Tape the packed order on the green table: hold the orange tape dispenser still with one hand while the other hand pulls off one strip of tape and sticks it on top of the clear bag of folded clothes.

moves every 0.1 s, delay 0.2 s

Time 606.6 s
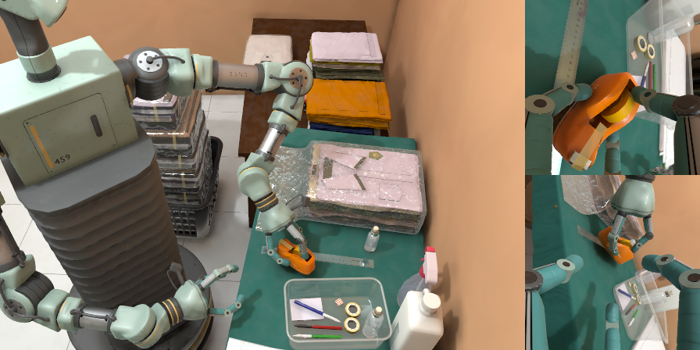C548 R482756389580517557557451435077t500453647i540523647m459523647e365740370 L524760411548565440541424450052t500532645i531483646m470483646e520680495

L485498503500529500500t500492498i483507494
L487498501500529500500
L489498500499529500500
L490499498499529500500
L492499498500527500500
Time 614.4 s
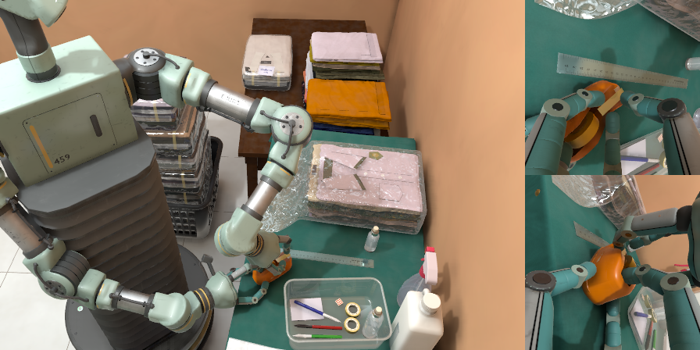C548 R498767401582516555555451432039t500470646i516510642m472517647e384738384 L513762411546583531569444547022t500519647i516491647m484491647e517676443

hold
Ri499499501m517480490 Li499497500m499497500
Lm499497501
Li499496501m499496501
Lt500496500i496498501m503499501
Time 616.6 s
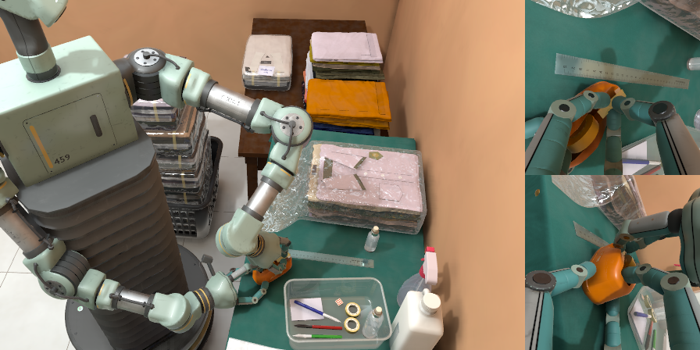C548 R498767401582516555555451432039t500470646i517510643m472517647e384738384 L514762411546583531569444546005t500508644i511495646m489496646e517676444

L499492500
hold
Lt500504502i502497502m498497502
Li503497502m497497502
Lm496496502
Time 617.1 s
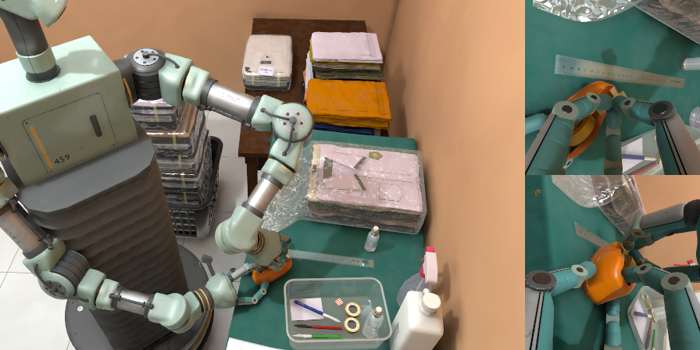C548 R498767401582516555555451432040t500470646i518511643m472517647e384738384 L514759411546583531569444547002t500508645i508496645m492496645e518674444

Li501499500
hold
hold
hold
R499498500500500500500 Lm500501500
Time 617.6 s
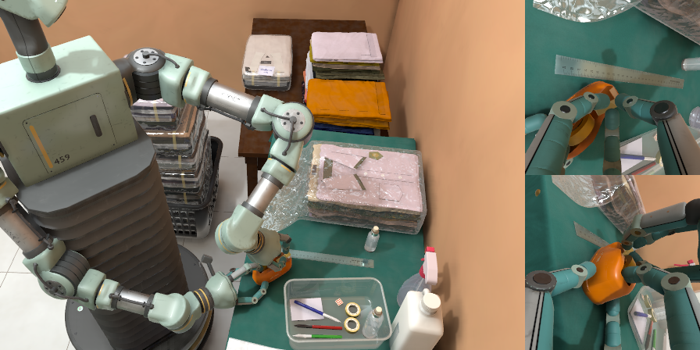C548 R498767401582516555555451432040t500470646i518511643m472517647e384738384 L514759411546583531569444547010t500512646i510494646m488492647e518674444

Lm501501500
hold
hold
Lm501501499
R499499501
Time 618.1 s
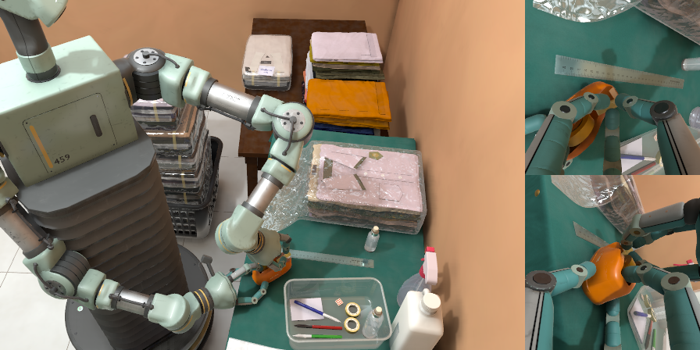C548 R498767400582515555555451432040t500470646i518511643m472517647e384738384 L514759411546583531569444547009t500512647i510494646m489493647e518674444

Lm501501499
hold
hold
hold
hold
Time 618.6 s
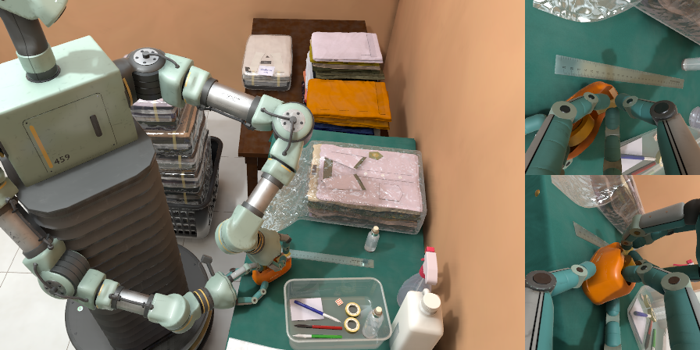C548 R498767401582515555554451432040t500470646i519511644m472517647e383739384 L514759411546583531569444547008t500512647i510494646m490494646e518674444

hold
hold
Rt499517494i499498501
hold
Lm500501501
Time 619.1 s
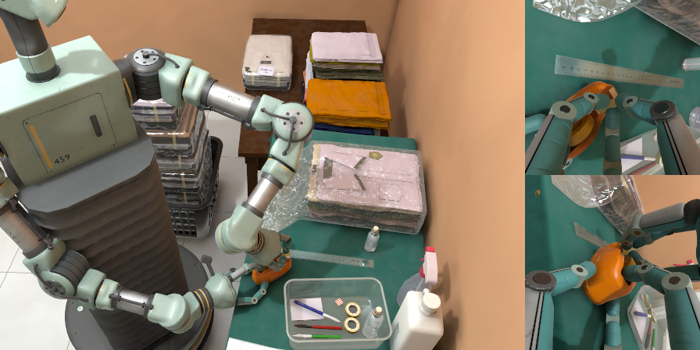C548 R498767401582515555554451432041t500470646i520512644m472517647e383739384 L514759411546583531569444547008t500512647i510494646m490494646e518674444

hold
Rt499517494i497496499m518481490
hold
hold
Lm500499499
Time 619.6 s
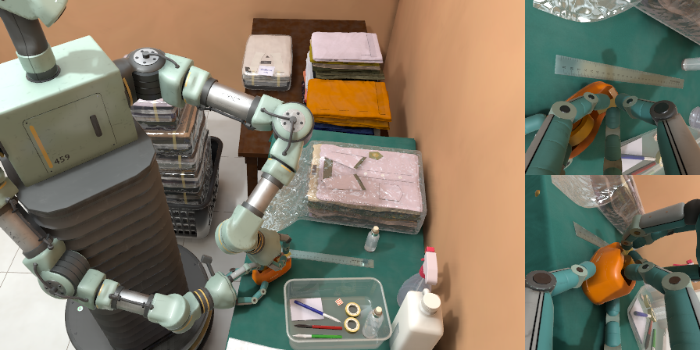C548 R498767401582515555554451432042t500469646i521512646m472517647e383739384 L514759411546583531569444547008t500512647i510494646m490495647e518674444

hold
hold
hold
L499491500t500496500i497502500m503502500
L499484501t500495500m504502500
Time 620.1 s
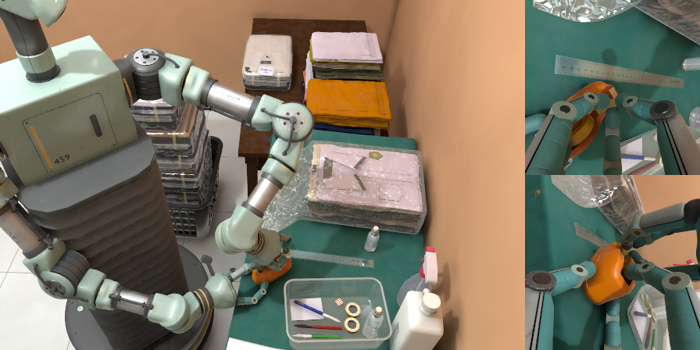C548 R498767401582515555555451432042t500469646i521512645m472517647e383739384 L514759411546583531569444547008t500512647i510494646m490494646e518674444

L501473502t500495500i496502500m504502500
L505467506500500501500t500495500i496502500m504502500
L514464512500500503500t500496500i496503500m504503500
L524464519500500505500t500497498i497502498m504503498
L534466527501500507500t500494497i494504496m506504496
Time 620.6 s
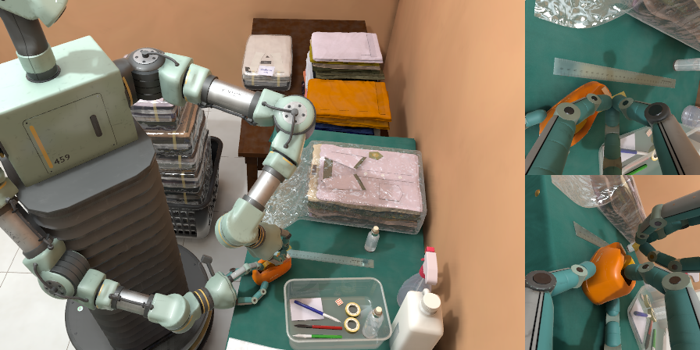C548 R498767401582515555555451432042t500469646i521512645m472517647e383739384 L515752411546583531569445547001t500508647i507495647m493495647e519669446

Rt499517494i496495498m517481490 L540467532501500508500m507504496
L544471535501500509500i494504497
L546474536500500509500m506504497
L547479537500500510500
L548483538500500510500
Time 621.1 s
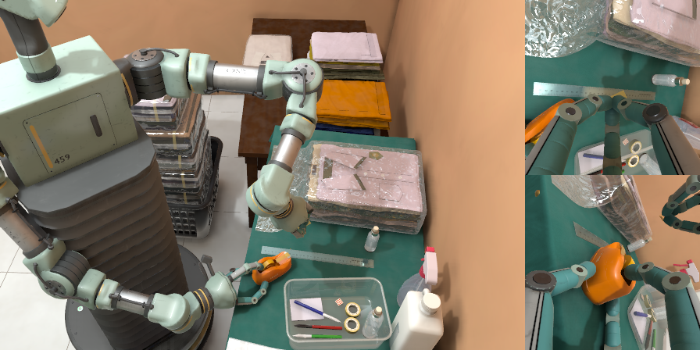C548 R498767401582515555555451432042t500469647i521512645m472517647e383739384 L529738423537587532574452546000t500507647i507496647m494496647e524658466

L549489539501500510500
L549494539501500509500
L550497539501500509500m506503497
L550499539501500509500
L549499539500500509500t500495498i494503497
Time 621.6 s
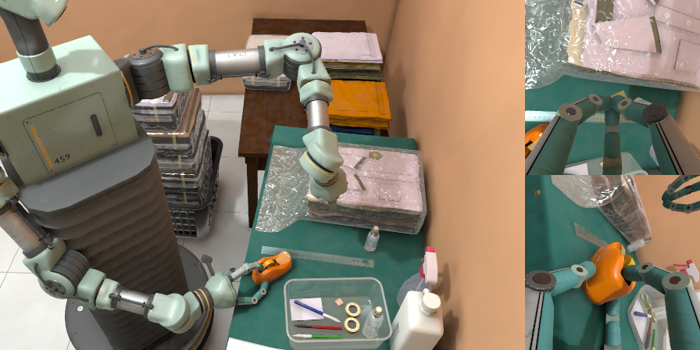C548 R498767401582515555555451432041t500469647i520512644m472517647e383739384 L550732439523592532581464546000t500507647i507496647m494496647e523656486

L547500538500500508500
L542501533500500507500
L536503528500501505500
L529506523501501504500
L523508520
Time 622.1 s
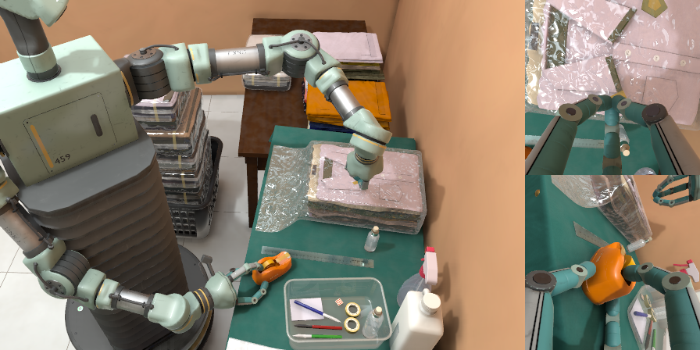C548 R498767401582515555555451432041t500469647i520512644m472517647e383739384 L571733456510594532585475547000t500506647i507495647m494496647e523657491

L518510516t500496497
L513508512i495503497
L507505507
Rt499517494i499497500 L502501503m505503497
Li495503497
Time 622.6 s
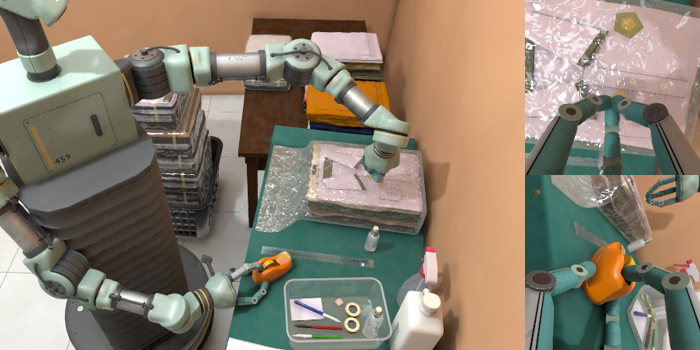C548 R498767401582515555555451432041t500469647i520511644m472517647e383739384 L582737464506594533586478546000t500507647i507495647m494496647e523661486

hold
hold
L498502499
L499506499
L499510499
L499510500
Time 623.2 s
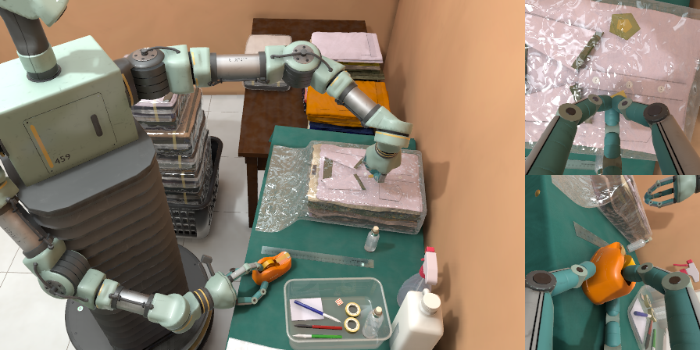C548 R498767401582515555555451432041t500469647i520511644m472517647e383739384 L583738465507594533586478546000t500507647i506496647m494496647e523661486

L498508500
L498506500
L498504500
L498503500498500500500
L498501502492500501500
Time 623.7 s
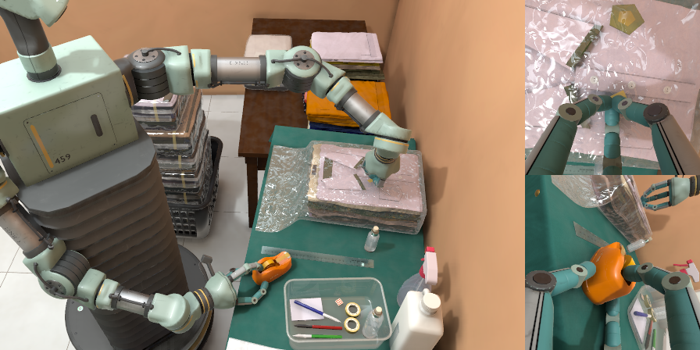C548 R498767401582515555555451432041t500469647i520511644m472517647e383739384 L583743465507594533586478546000t500507647i506496647m494496647e523664484

L499501504484500503500t500494497i493504496m507504496
L499502505479500504500
L499503505477500504500
L499504504478500504500
L499505504479500503500
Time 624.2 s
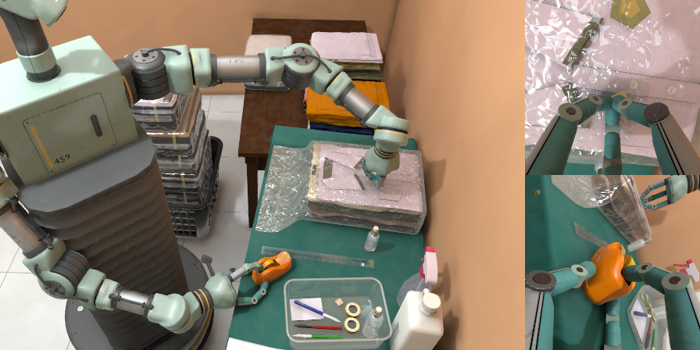C548 R498767401582515555555451432041t500469647i520511644m472517647e383739384 L583744465504598519587487548000t500507647i507496647m494496647e523665490

L499504503482500503500t500493498i493504497m508504496
L499504503486500502500
L499503502491500501500
hold
L498503500
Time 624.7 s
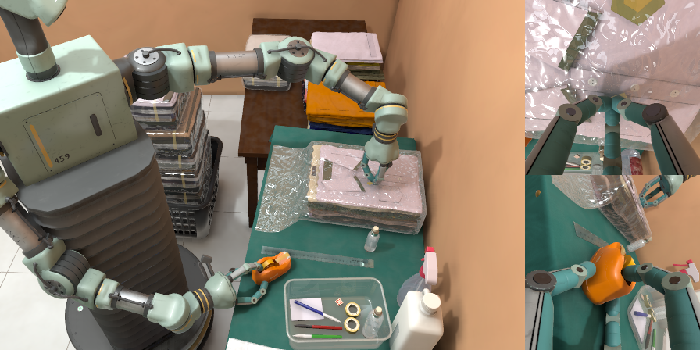C548 R498767401582515555555451432041t500469647i520511644m472517647e384738384 L583745466500599489587505550000t500505647i506495646m493495648e520667499

hold
hold
L498501500
L498499500
L498497500
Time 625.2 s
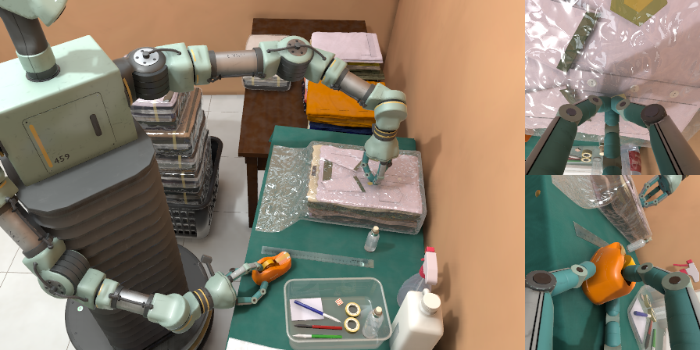C548 R498767401582515555555451432041t500469647i520511644m472517647e384738384 L583745466500599485586507550000t500505647i505495647m493495648e520667500

L498496500500500501500
L498494500t500495497
L498492500
L497490500
L497490500i494505497m507505496
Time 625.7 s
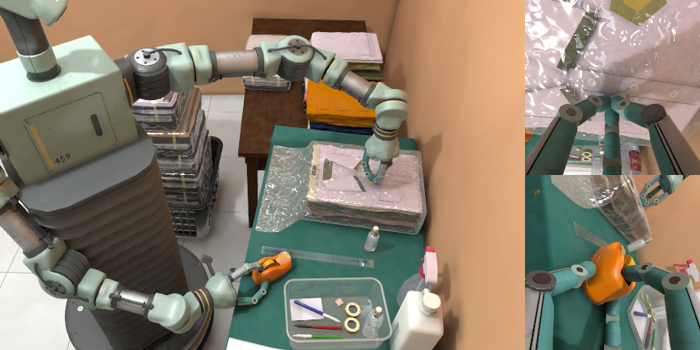C548 R498767401582515555555451432041t500469647i520511644m472517647e383738384 L583744466499599486586508550000t500505647i506495647m493495648e520667500

L497492500t500495498i495504497
Li494505497
Lt500494497i494505496m508505495
L499498500i493505496
hold
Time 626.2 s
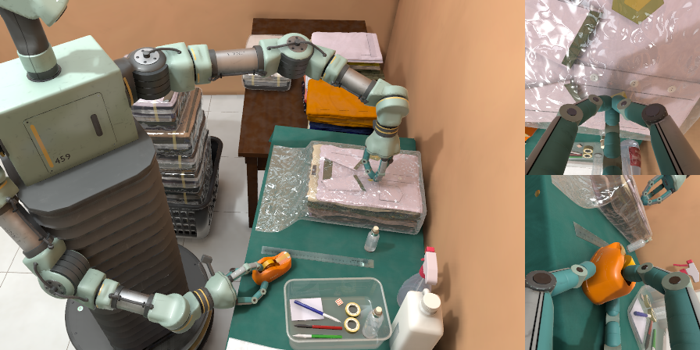C548 R498767401582515555555451432041t500469647i520511644m472517647e383739384 L583741466499599486586508550000t500506648i506496647m493496648e520665501

hold
hold
L497501500500500499500
L496505500
L496507500499500499500
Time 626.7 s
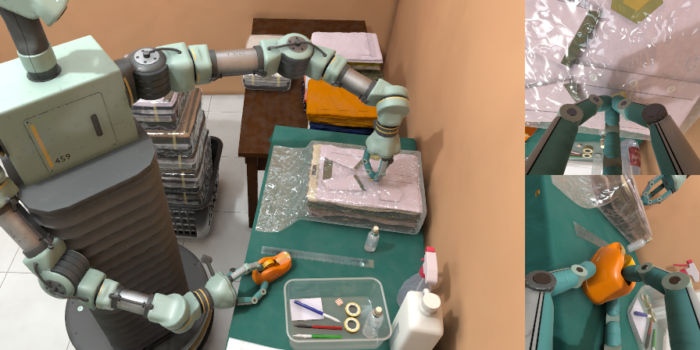C548 R498767401582515555555451432041t500469647i520511644m472517647e383739384 L583741466499599486586508550000t500506647i506496647m493496648e520666501

L497506500
L498505500i494504496m507504496
L498505500t500495497i495504497
L499505500
L499504500t500494497i494505496m508505495
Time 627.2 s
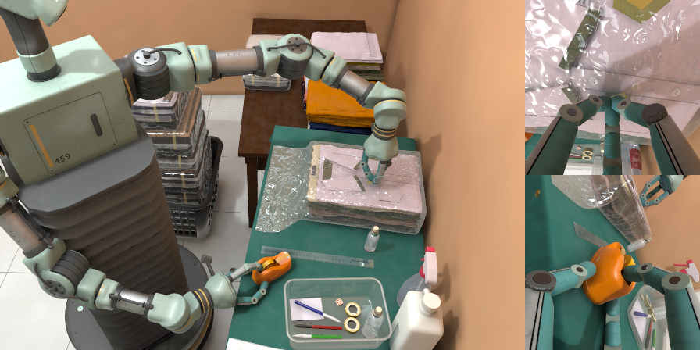C548 R498767401582515555555451432041t500469647i520511644m472517647e383739384 L582744465500599485587508550000t500506647i505495647m493496648e520666502

L499505500m509505495
L498506500
L498506501
Li494505497
Lt500499499i498503498m504503497
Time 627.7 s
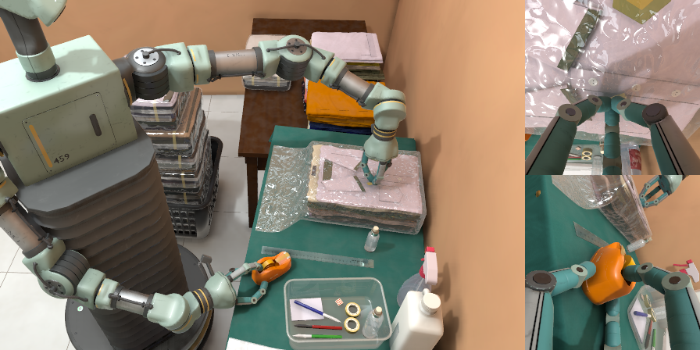C548 R498767401582515555555451432041t500469647i520511644m472517647e384738384 L582745465500599484586508550000t500505647i505495646m493495648e520667501

Lt500507500i505499500m497499498
Lt500512500i510496500m492496499
Lt500513501i510496501
Lt500514503i512495503
L498503501t500514504i512495504m495497501
Lt500514504i512494504
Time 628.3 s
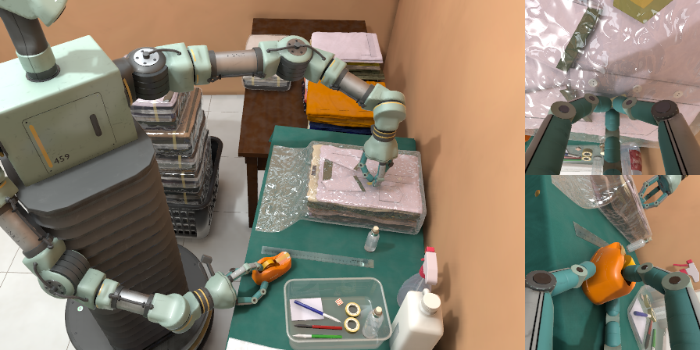C548 R498767401582515555555451432041t500469647i520511644m472517647e384738384 L582745465500599484586508550007t500510643i508494643m488493646e520667501

Lt500514505i512494505m498499500
L499504501t500514506i512493505
Lt500505503i503498502m504503499
L498503500t500500501i498501500m507504497
L498503499t500499500i497501499
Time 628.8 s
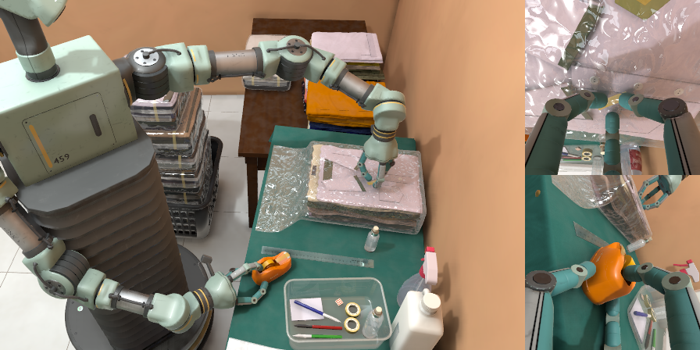C548 R498767401582515555555451432041t500469647i520511644m472517647e384738384 L582745465500599484586508550019t500517645i514493645m484490647e520667501

L498503498t500499500
hold
L498503497i498501500
L497502497
L497502497
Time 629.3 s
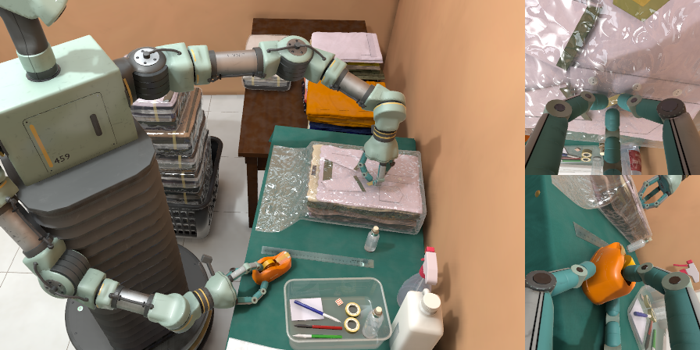C548 R498767401582515555555451432041t500469647i520511644m472517647e384738384 L583746465500599485586507550011t500515644i512493644m490494644e520667501

hold
hold
L498502499496500500500i499501500
L498502500491500500500
L498502501487501499500
L498502500486501500500
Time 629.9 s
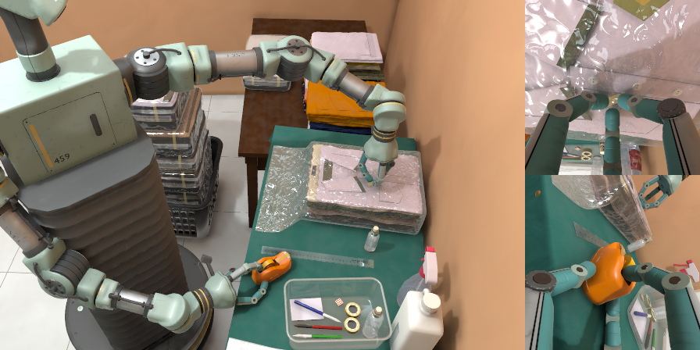C548 R498767401582515555555451432041t500469647i520511644m472517647e384738384 L583745465500599483586508550011t500515644i512493644m490494644e520667501

L497502500486501500500
L498502500487500500500
L498502500491500500500t500501501
L498502499495500500500
hold
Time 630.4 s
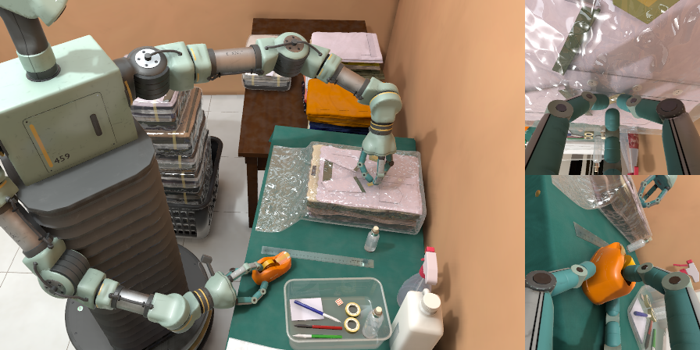C548 R498767401582515555555451432041t500469647i520511644m472517647e384738384 L583745465501593464587517547010t500514644i511493644m490494644e518668506

hold
hold
L497498498
L497494499500500499500
L499490499501500496500i499501500
L501488500503500491500t500501501
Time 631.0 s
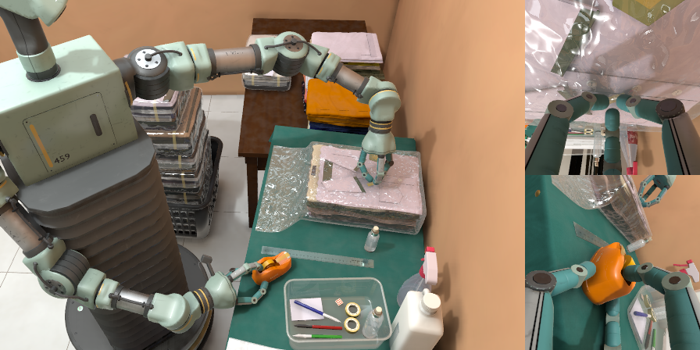C548 R498767401582515555555451432041t500469647i520511644m472517647e384738384 L582745465502593462587518547009t500514644i511493644m490494644e517668508

L503489500505500487500t500503503i505497503m494497503
L504491500506500484500t500503502i505497502
L504493500506500482500
L505494500506500481500
L504495500505500483500m499499500
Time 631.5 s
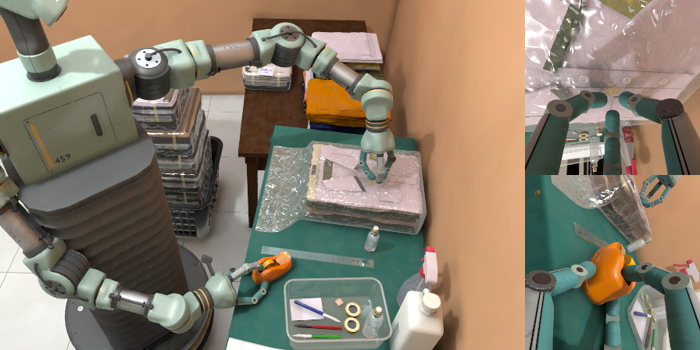C548 R498767401582515555555451432041t500469647i520511644m472517647e383739384 L585742465516593468588501547018t500518647i514492646m486492646e515665514

L504496500505500485500
L502497500503500490500
L500497500
hold
hold
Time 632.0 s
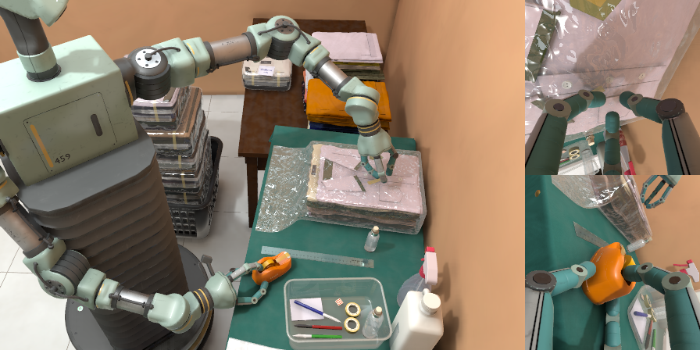C548 R498767401582515555555451432041t500469647i520511644m472517647e383739384 L587740465537590475586478546020t500518647i515491646m485491647e512664520

L500501499
L501505499
L501508499
L500508499
L499506500
L498504500
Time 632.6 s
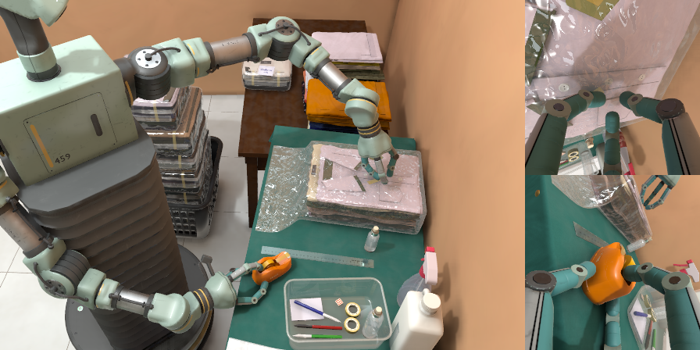C548 R498767401582515555555451432041t500469647i520511644m472517647e383738384 L588742464537589475586478546020t500518647i515491646m484491647e512664519

L498503501
L499503500i503498502
Li505497503
hold
L497501499i507496504
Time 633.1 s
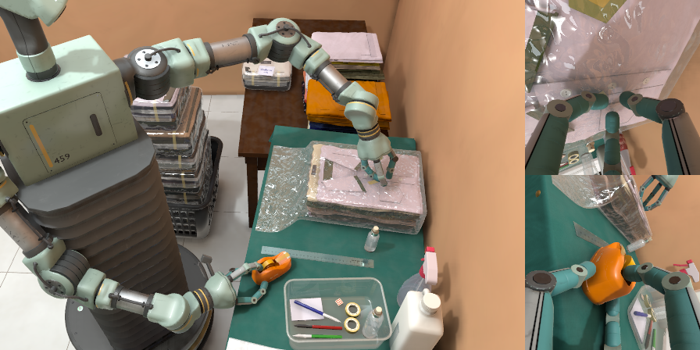C548 R498767401582515555555451432041t500469647i520511644m472517647e383738384 L588744465537589475586478546017t500518647i512493644m484491647e513665518

L494501498i508496504
L492501497i509495505
L490501497i510493505
L488501497
L487501497i511490506
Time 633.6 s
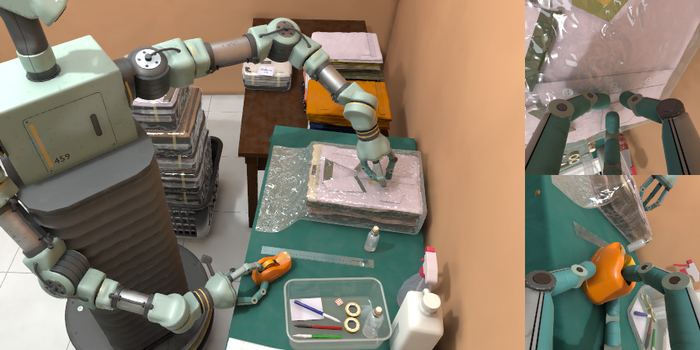C548 R498767401582515555555451432041t500469647i520511644m472517647e384738384 L587744464537589475586477546017t500518647i512496644m484491647e513665518

L487501496i511489506
L488501496i512487506
L488502496i512486505
L490502497i512485505
L492503498i512485505
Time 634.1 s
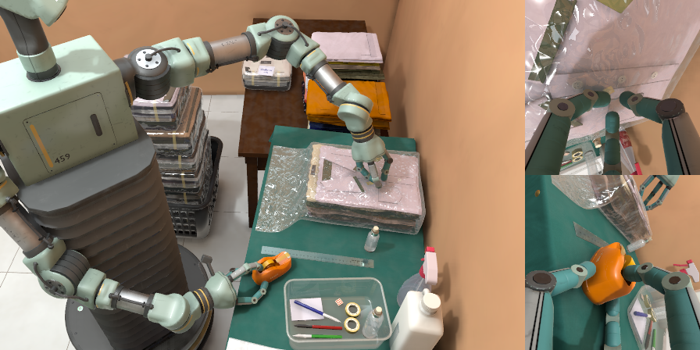C548 R498767401582515555555451432041t500469647i520511644m472517647e384738384 L583744462538589475586477546017t500518647i513496645m484491647e512664520

Li513484506
Li513483506
Li513482506
Li513481505
Li514481505
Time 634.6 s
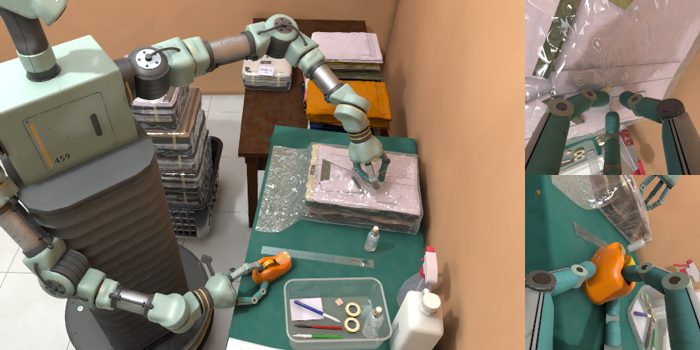C548 R498767401582515555555451432041t500469647i520511644m472517647e383738384 L582744462538589475586477546018t500518647i514495646m484491647e511664521

L496503499i514481505
Li514481505
Li514481506
Li514481506
Li514481506
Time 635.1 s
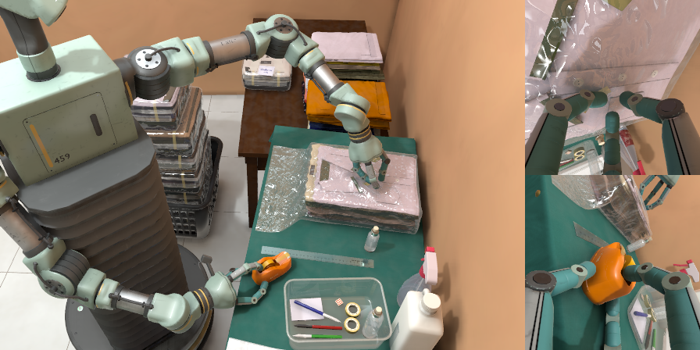C548 R498767401582515555555451432041t500469647i520511644m472517647e384738384 L582743462538589475586477546019t500518647i515493646m484491647e511664521

Li515481506
hold
L497504499
L499504500i515481505
L502504501
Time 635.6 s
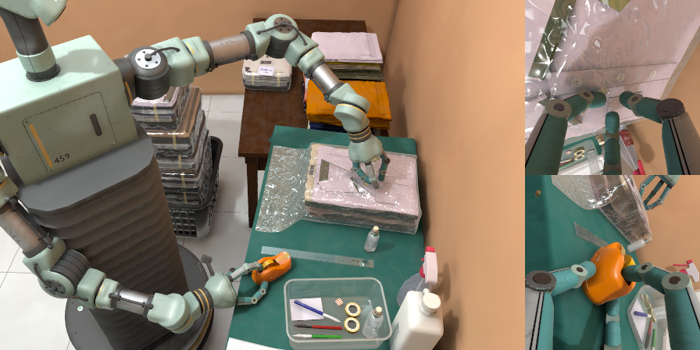C548 R498767401582515555555451432041t500469647i520511644m472517647e384738384 L582743462538589475586477546020t500518647i515491646m484491647e511664521

L504504502
L506504502i515484505
L506504502
L506504502i514487505
L505503502i514492505
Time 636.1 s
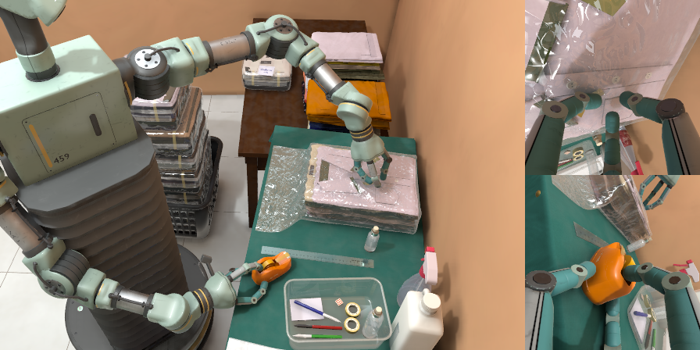C548 R498767401582515555555451432041t500469647i520511644m472517647e384738384 L583743463537589475586477546023t500518647i515485647m484491647e512664520

L505502502i514495505
L504500501i514499505
L502498501i514501504
L501495501i514504504
L500492502i512505503
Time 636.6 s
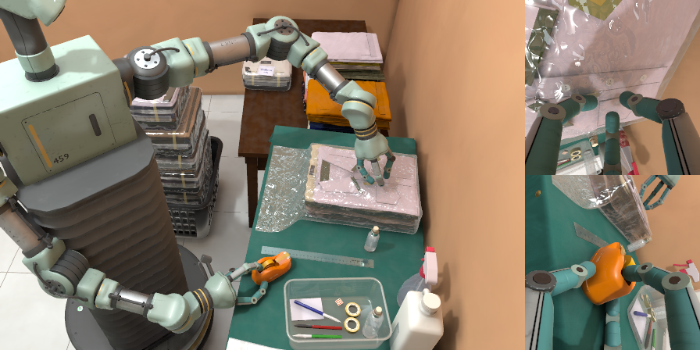C548 R498767401582515555555451432041t500469647i520511644m472517646e384738384 L586742463536590474586478546025t500518647i516479648m484491647e512664519

L500487502i510505502
L499483501i506505501
L498479500i499505499
L497479500i491503497
L498482500i489502496
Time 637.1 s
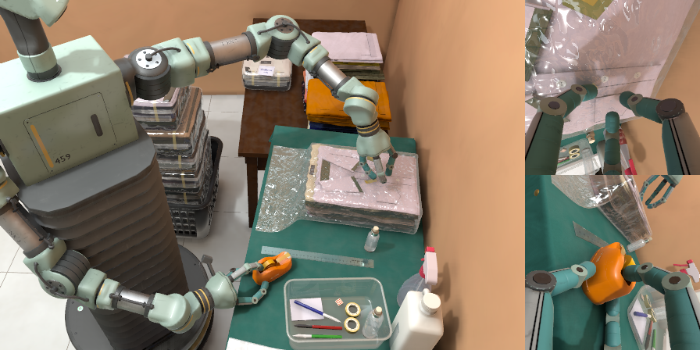C548 R498767401582515555555451432041t500469647i520511644m472517647e384738384 L587739464537589475586478546028t500518647i527487651m484491647e512663520

L499487500
hold
Li498501499
hold
hold
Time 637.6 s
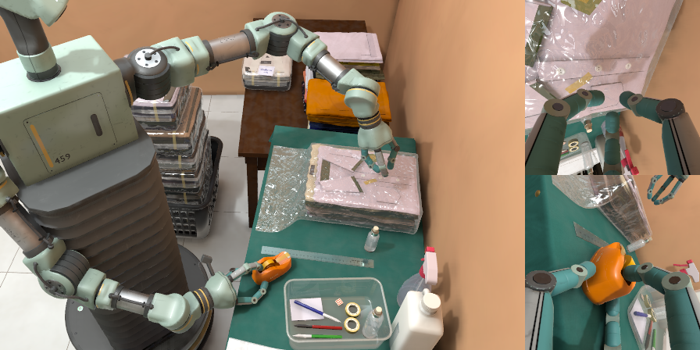C548 R498767401582515555555451432041t500469647i520511644m472517647e383739384 L586733464537589475586478546021t500518647i517490647m484491647e511662522

L494503499
L490508498
L485514496
L484517496
L486516496
L489514498
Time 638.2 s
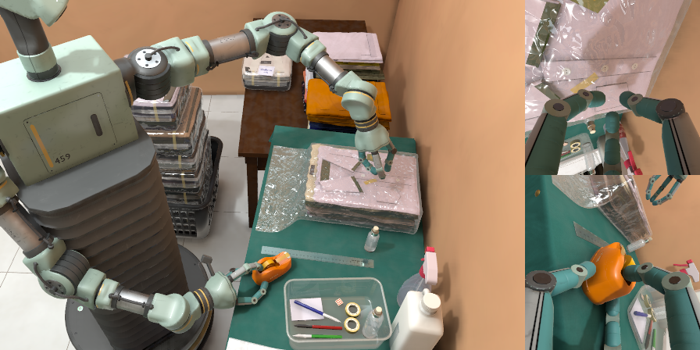C548 R498767401582515555555451432041t500469647i520511644m472517647e383739384 L584735463537589475586478546020t500518647i516491646m484491647e510662522

L494511499
L496511499
L498510500
L498509500
L498506500
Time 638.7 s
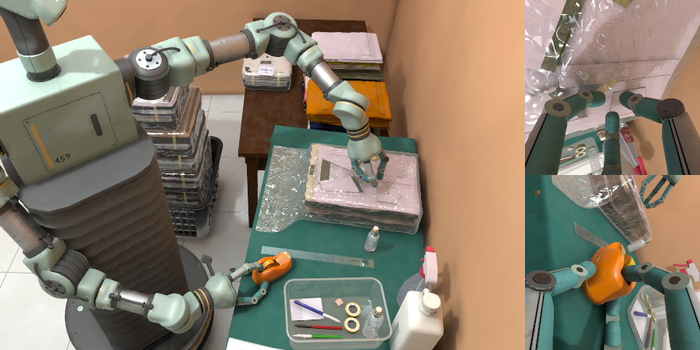C548 R498767401582515555555451432041t500469647i520511644m472517647e383738384 L580742462537589475586478546020t500518647i516491646m484491647e511663522

L499504500
Li504497503
Li506496504
Li507495504
Li508494505
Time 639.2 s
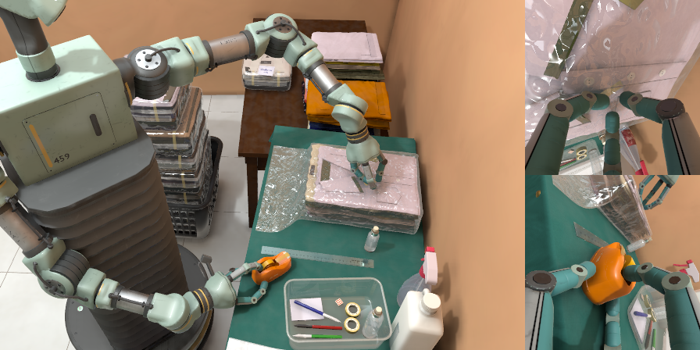C548 R498767401582515555555451432041t500469647i520511644m472517647e384738384 L580744462537589475586478546017t500518647i511494644m484491647e511664521

Li509494505
Li510493505
Li511492505
Rt499513495i500497500m514486493 L499501500t500504500i515489505m496498500
Rt500504498i500499500m505495498 L499495500t500513500i525484504m489494500
Rt500499500i501500500m499500500 L498488500500501500500t500520500i535478502m482490500
Rt500498500i502501500m498501500 L495477499501503501500t500524500i544473499m478487500
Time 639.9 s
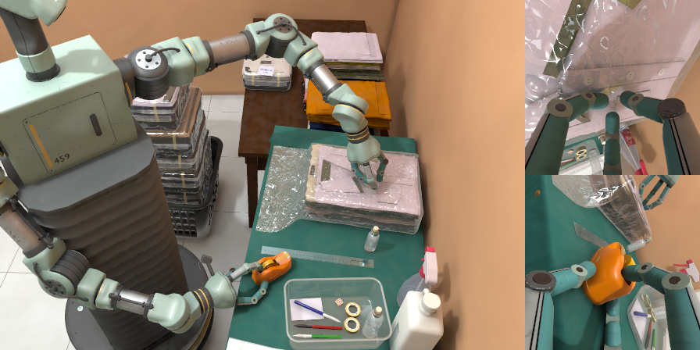C548 R498767401582515555555451432041t500469646i520511644m472517647e384738384 L580744462537589474586477546021t500520647i513493645m483490646e511663521

Rt500497500i503502500m497501500 L492470497502508501500i541475496
Rt500496500i505503501m496501500 L487470492504519501500i533480495
Rt500491500i513508502m491504500 L482475487506529501500m496498500
Rt500493500i513507502m491504500 L478484482507536501500i491506502
R498498499i510506502m492504500 L476490480507539501500i480513504
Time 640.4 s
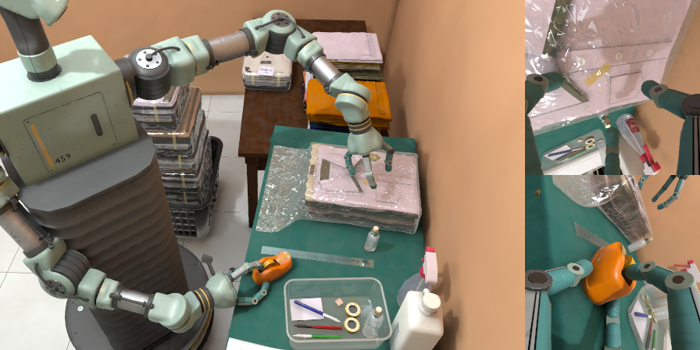C548 R498767401582516555555451432050t500464647i523513644m469519647e384738384 L578734460532591473592477533093t500546647i561463643m460477647e510662524

R493498495i505503501m493502500 L476495480506540501500i479513504
R486497491 L476496481505541501500i487508502
R476495486i502501500m494500499 L476497480504541500500
R468491482500501501500i501501500 L475497480502541500500i497502500
R462485479498504504500 L475497481500541500500
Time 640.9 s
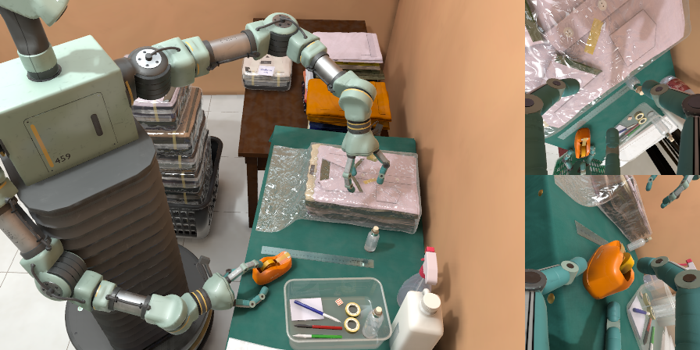C548 R496767399582516555555451432069t500458647i535520647m462524647e382739383 L568731451513594468594478475079t500547647i543475647m459477647e511662521

R458478480497506506500m501499500 L475498481499541500500
R456471482495509509500m505498501 L476499481497540500500
R454466484495510511500m506498501e447492464 L477501481496538499500
R456464485495511511500e454492474 L477503481495538499500
R459466487496511510500e463495486 L476505481493539499500
